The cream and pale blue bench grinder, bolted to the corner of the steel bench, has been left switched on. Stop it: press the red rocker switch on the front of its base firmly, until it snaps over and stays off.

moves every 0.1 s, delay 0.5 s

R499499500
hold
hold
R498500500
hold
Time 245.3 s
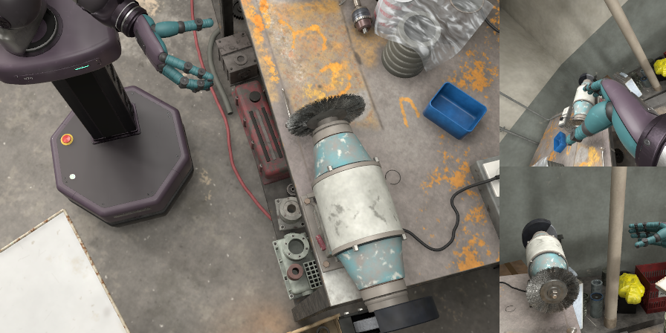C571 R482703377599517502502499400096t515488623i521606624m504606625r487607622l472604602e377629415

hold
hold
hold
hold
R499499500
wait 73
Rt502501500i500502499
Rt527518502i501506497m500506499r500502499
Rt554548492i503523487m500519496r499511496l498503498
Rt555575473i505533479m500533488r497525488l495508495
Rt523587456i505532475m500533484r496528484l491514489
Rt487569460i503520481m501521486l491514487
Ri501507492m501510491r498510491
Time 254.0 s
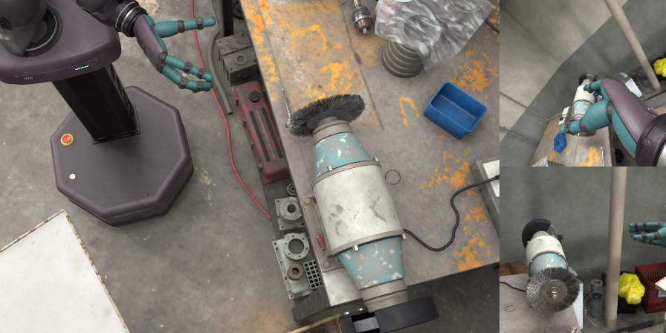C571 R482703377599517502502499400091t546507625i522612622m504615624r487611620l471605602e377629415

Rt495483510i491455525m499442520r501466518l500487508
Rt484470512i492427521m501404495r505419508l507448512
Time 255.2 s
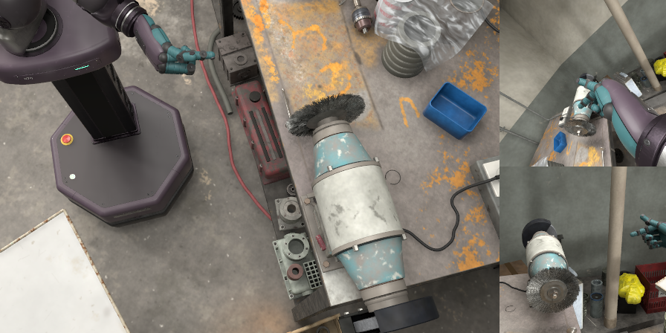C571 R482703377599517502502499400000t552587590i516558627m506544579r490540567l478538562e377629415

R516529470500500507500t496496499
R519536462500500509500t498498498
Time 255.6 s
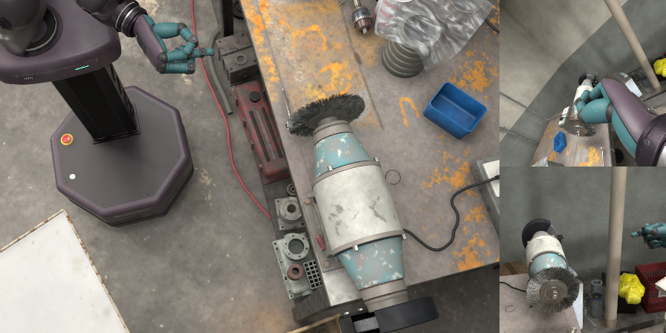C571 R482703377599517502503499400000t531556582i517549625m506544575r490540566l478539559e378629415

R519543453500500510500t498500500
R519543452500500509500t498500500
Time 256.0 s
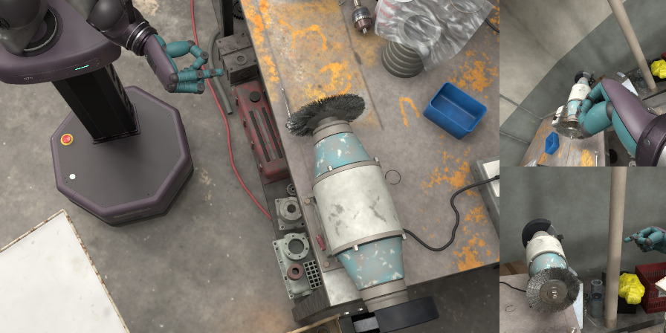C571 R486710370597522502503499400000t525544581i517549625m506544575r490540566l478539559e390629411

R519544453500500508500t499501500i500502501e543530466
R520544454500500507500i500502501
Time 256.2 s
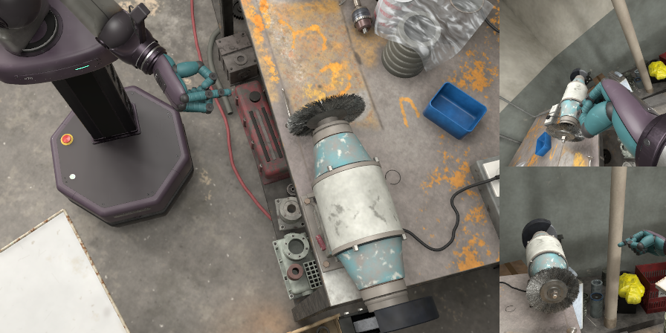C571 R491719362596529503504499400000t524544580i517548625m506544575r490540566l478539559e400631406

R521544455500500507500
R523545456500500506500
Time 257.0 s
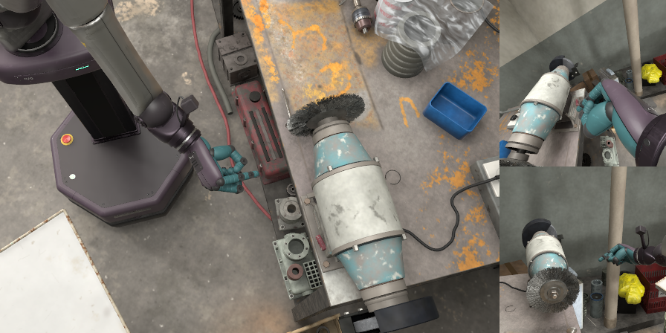C571 R505749331589546504504500400000t521544580i518548625m506544575r490540566l478539559e428649383

R532541475
R528533481
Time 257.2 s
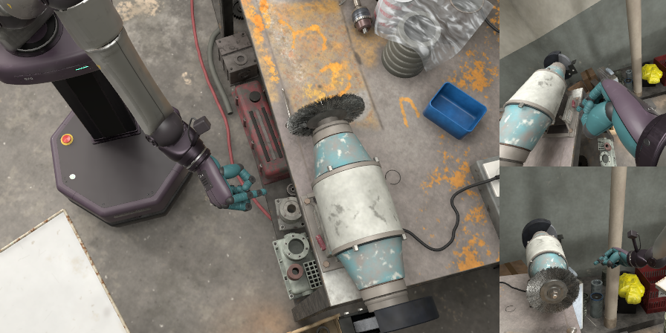C571 R509756324588548504505500400000t521544580i518548625m506544575r490540566l478539559e433656378

R523525487500500501500
R515515492
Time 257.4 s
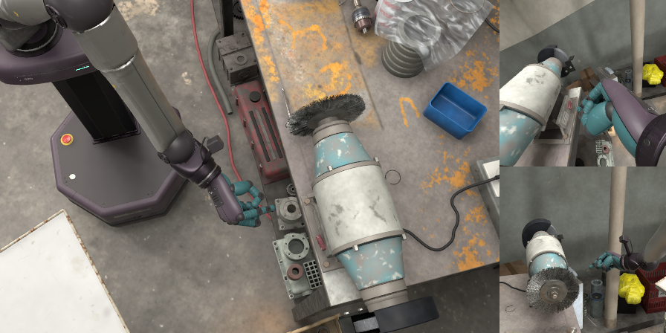C571 R514764318586551504505500400000t521544580i518548625m506544575r490540566l478539559e438664373

R507507497
hold
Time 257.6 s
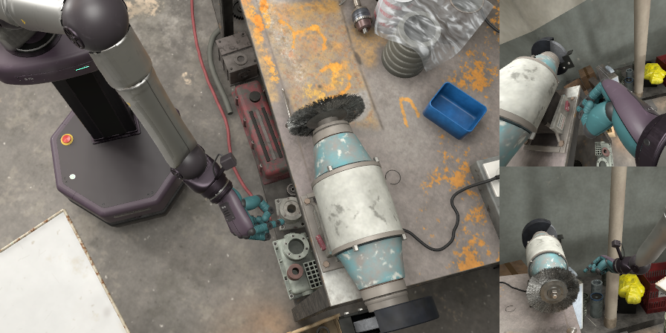C571 R519772312585552504505500400000t521544580i518548625m506544575r490540566l478539559e442672370

hold
hold
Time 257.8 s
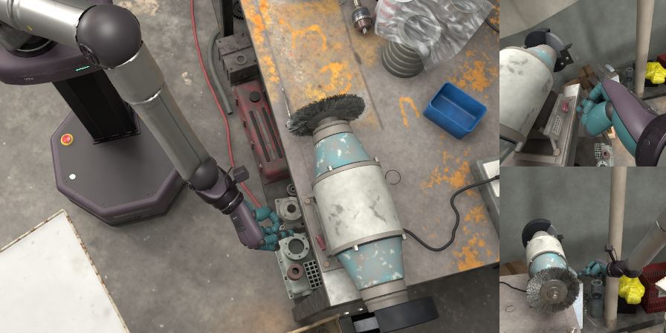C571 R524779308585553504504500400000t521544580i518548625m506544575r490540566l478539559e445679368

hold
hold
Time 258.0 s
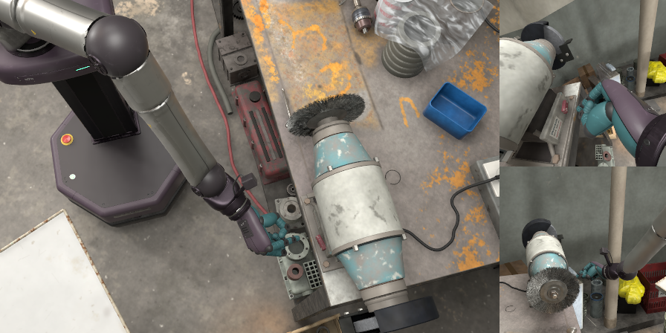C571 R528782306584553504505500400000t521544580i518548625m506544575r490540566l478539559e446684367

hold
R498497501
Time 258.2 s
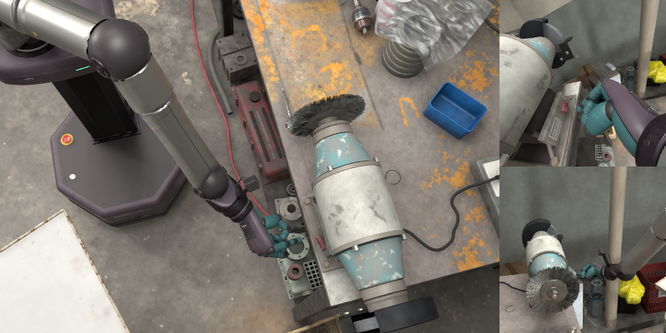C571 R528783306584554504505501400000t521544580i518548625m506544575r490540566l478539559e447685366

hold
hold
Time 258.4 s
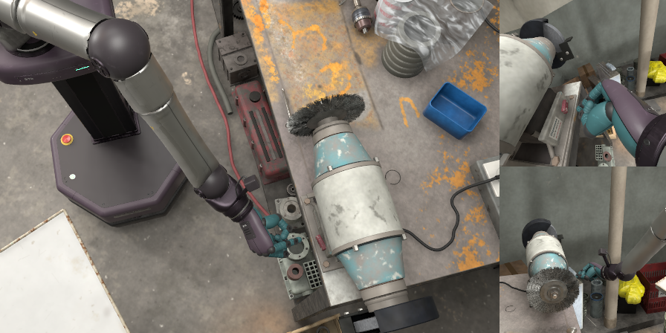C571 R528783306584554504505500400000t521544580i518548625m506544575r490540566l478539559e447685366

hold
hold
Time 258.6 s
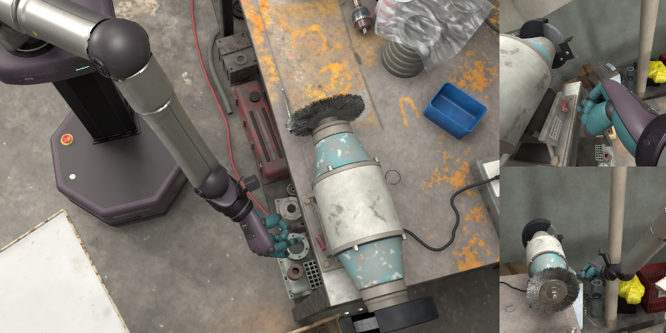C571 R528783306584554504504500400000t521544580i518548625m506544575r490540566l478539559e447685367

hold
hold
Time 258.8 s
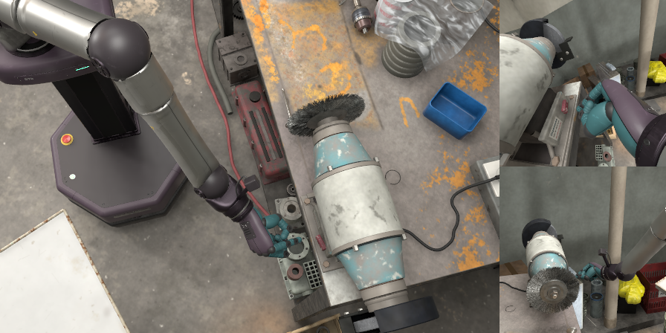C571 R528783306584554504504500400000t521544580i518548625m506544575r490540566l478539559e447685367

hold
hold
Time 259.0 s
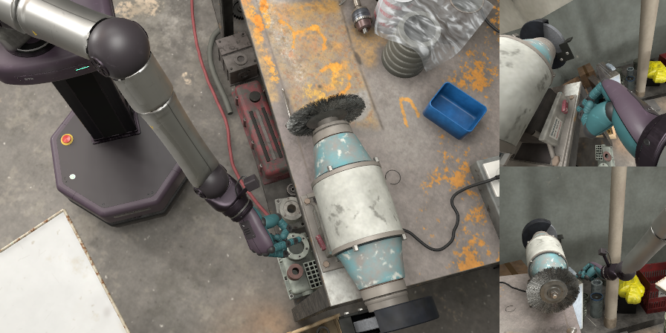C571 R528782306584554504504500400000t521544580i518548625m506544575r490540566l478539559e447684367

hold
hold
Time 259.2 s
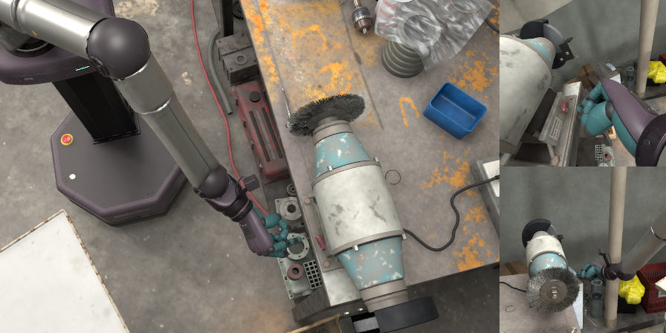C571 R528782306584554504504500400000t521544580i518548625m506544575r490540566l478539559e447684367

hold
hold
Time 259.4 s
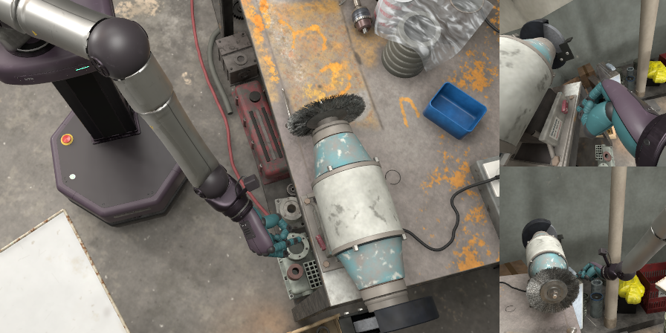C571 R528782306584554504504500400000t521544580i518548625m506544575r490540566l478539559e447684367

hold
hold
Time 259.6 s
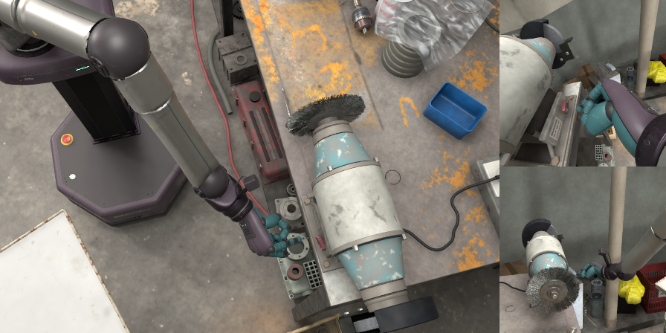C571 R528782306584554504504500400000t521544580i518548625m506544575r490540566l478539559e447684367

hold
hold
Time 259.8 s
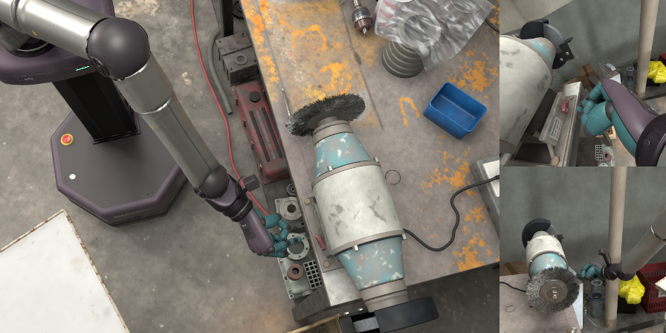C571 R528782306584554504504500400000t521544580i518548625m506544575r490540566l478539559e447684367

hold
hold
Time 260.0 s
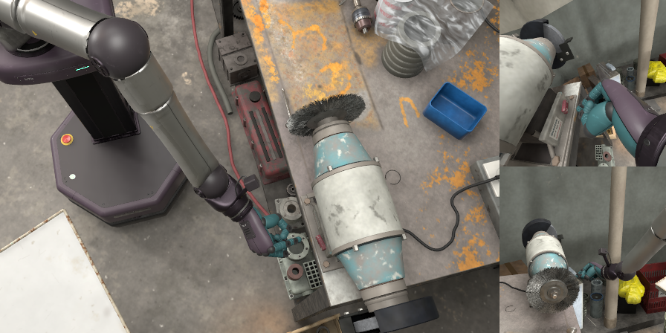C571 R528782306584554504504500400000t521544580i518548625m506544575r490540566l478539559e447684367

R503501501
R508503502
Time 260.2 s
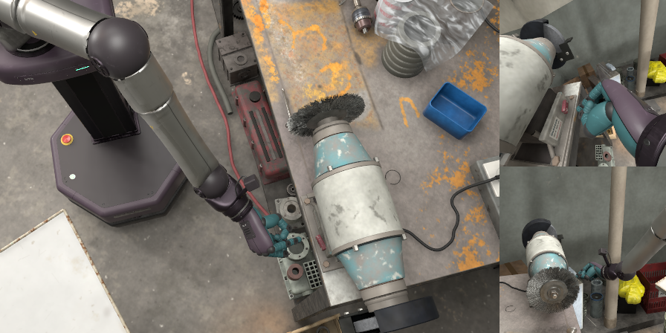C571 R528782306584554504504500400000t521544580i518548625m506544575r490540566l478539559e447684367

R513505503
R515506504
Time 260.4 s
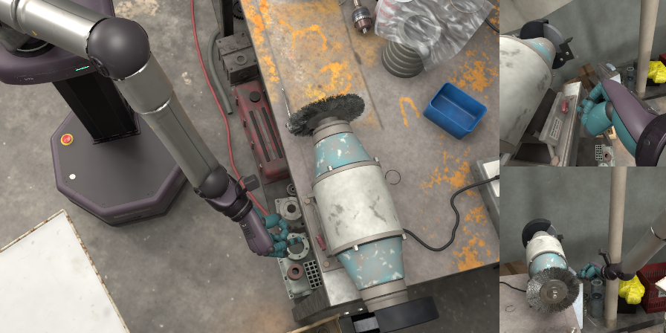C571 R528782306584554504504500400000t521544580i518548625m506544575r490540566l478539559e447684367

R515504504
R514502504
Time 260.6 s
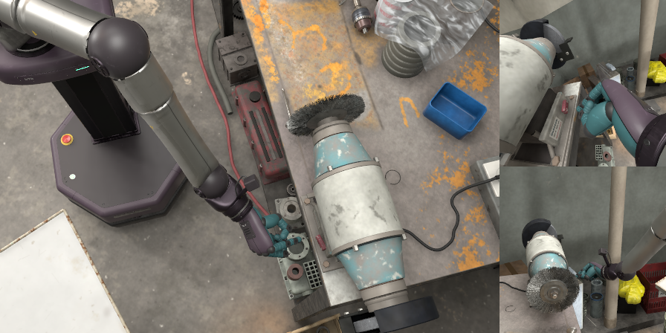C571 R528782306584554504504500400000t521544580i518548625m506544575r490540566l478539559e447684367

R512500505
R510500505
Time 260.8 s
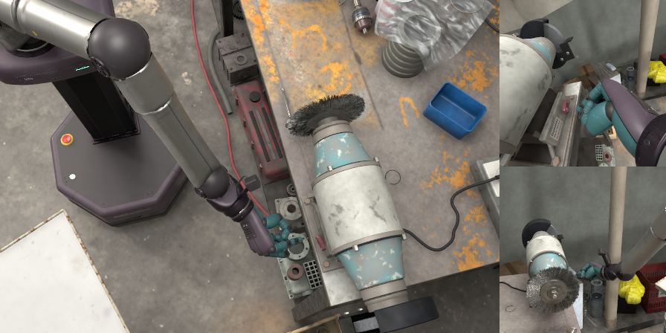C571 R529783306584553504504500400000t521544580i518548625m506544575r490540566l478539559e447685367

R509499506
R508500506
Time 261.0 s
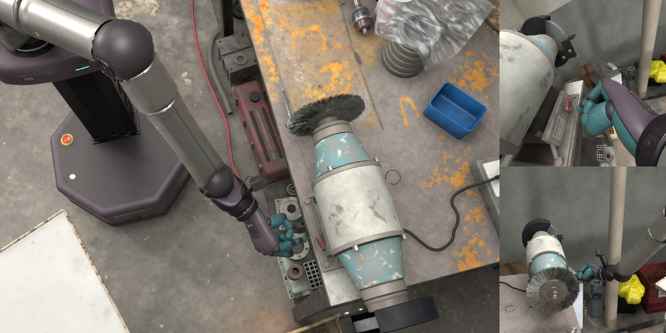C571 R532784307584554504505501400000t521544580i518548625m506544575r490540566l478539559e449687367

R507499506
hold
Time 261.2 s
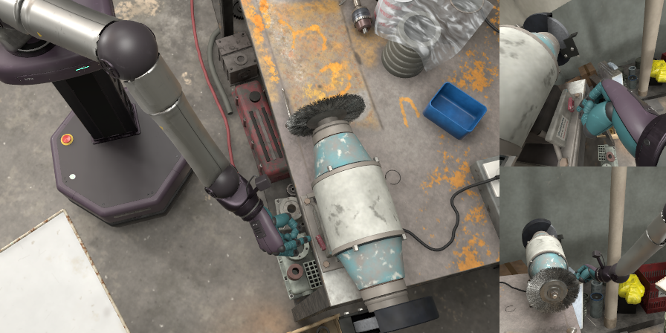C571 R535785307584553504505500400000t521544580i518548625m506544575r490540566l478539559e450688368

hold
R504500503
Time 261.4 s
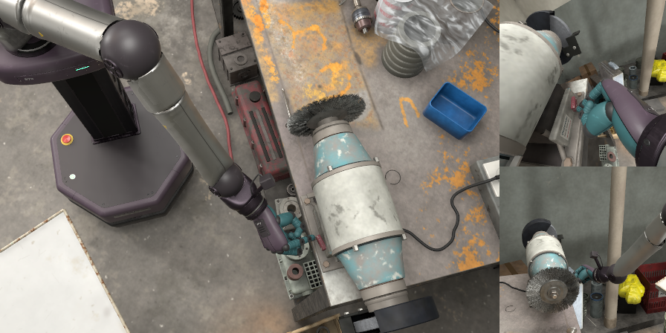C571 R536785308584554504505500400000t521544580i518548625m506544575r490540566l478539559e451689369

Ri499501500
hold
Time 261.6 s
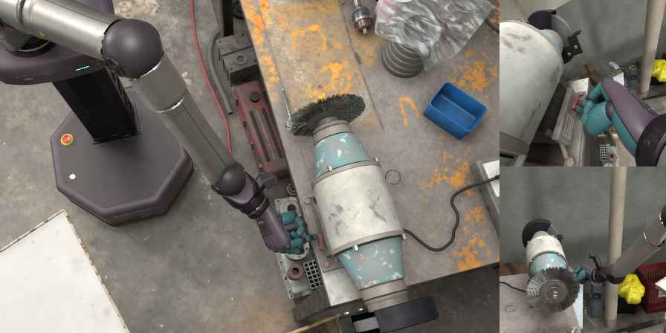C571 R537785309584554504504501400000t521544580i518547624m506544575r490540566l478539559e451690370

hold
R494499501i499502501e500498501
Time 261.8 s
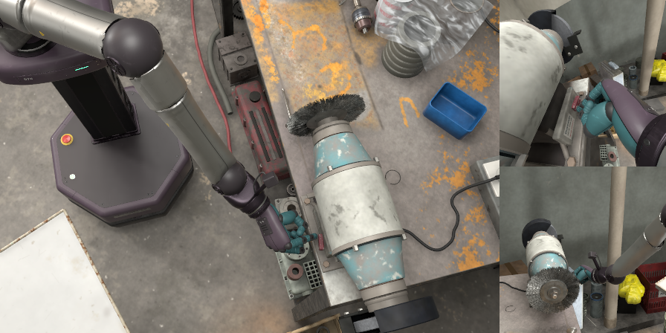C571 R537785309584554504504500400000t521544580i517548624m506544575r490540566l478539559e452690370

R483497499i499503501e495493496
R466492494
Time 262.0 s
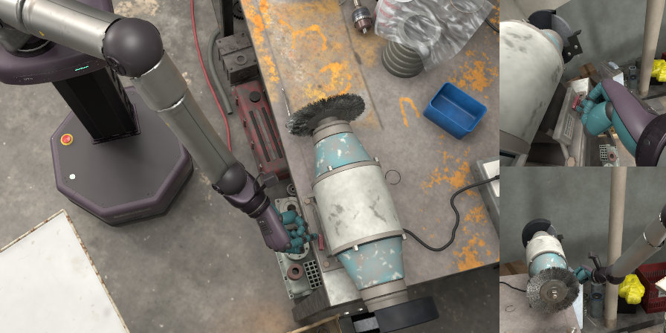C571 R537785309584554504504500400000t521544580i517548624m506544575r490540566l478539559e452690370

R449484489i500499500
R440476487
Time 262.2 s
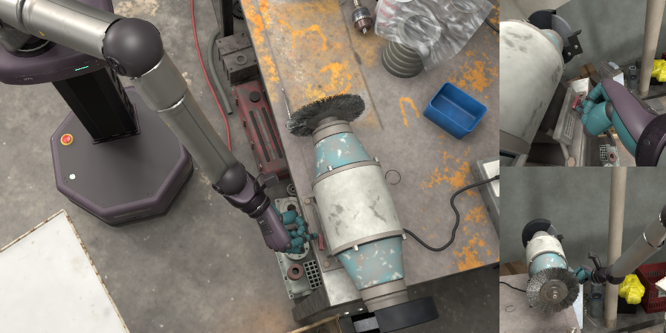C571 R538785309584554504504500400000t521544580i517547624m506544575r490540566l478539559e452690370

R437471487
R441470489e466463487
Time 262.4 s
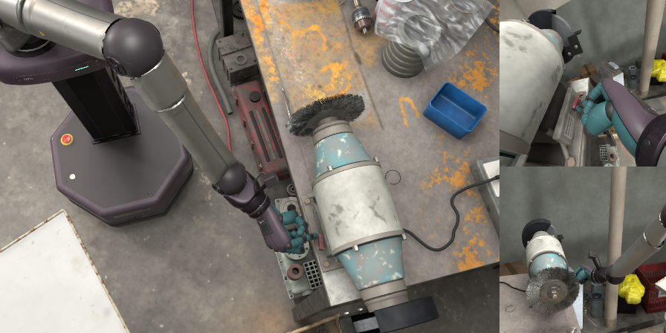C571 R538785309584554504504500400000t521544580i517547624m506544575r490540566l478539559e452690370

R449471491
R460476494
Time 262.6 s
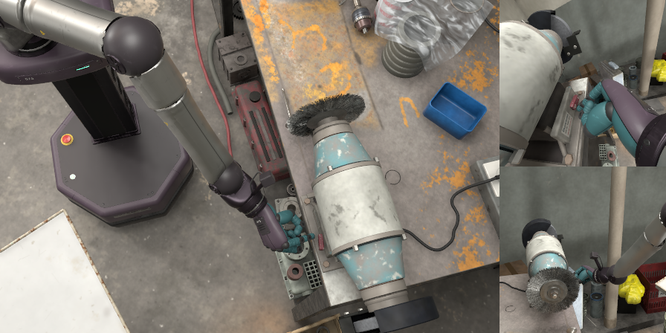C571 R534785309584554504505500400000t521545580i517549625m506544575r490540566l478539559e451688370

R472482496
R483489498
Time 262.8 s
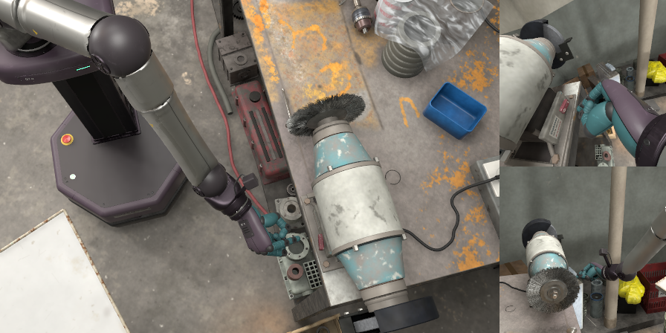C571 R525781306584554504504500400000t521545580i517548624m506544575r490540566l478539559e446682366

hold
hold
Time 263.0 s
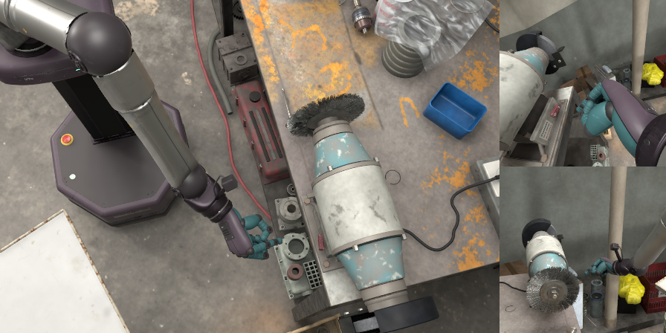C571 R515777304584554503504500400000t521545580i517547624m506544575r490540566l478539559e440676364

hold
hold
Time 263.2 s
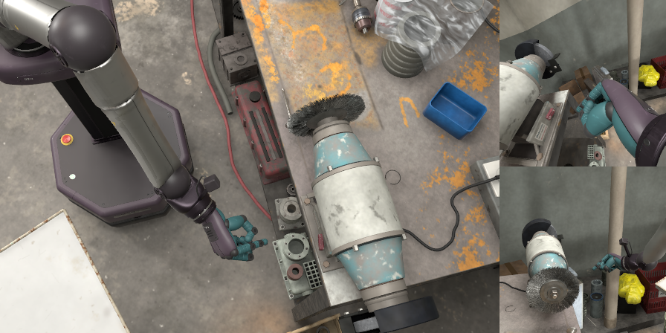C571 R507772303584554504504500400000t521544580i517547624m506544575r490540566l478539559e435671363

hold
Rt500500503i499505502m500500501
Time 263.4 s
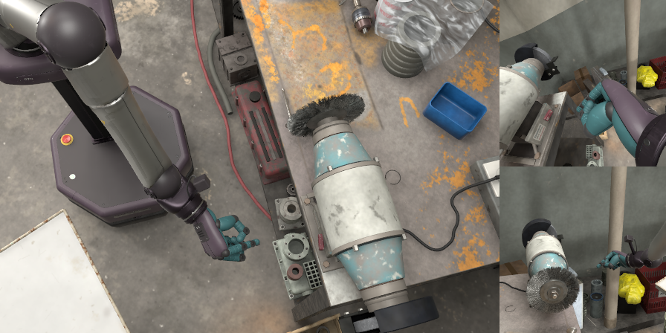C571 R504770302584554504504500400000t521544580i517547624m506544575r490540566l478539559e432668362

Rt499498517i498520504m499501513r500499506l500500502
Rt497481538i500539504m498513534r500500526l500498517
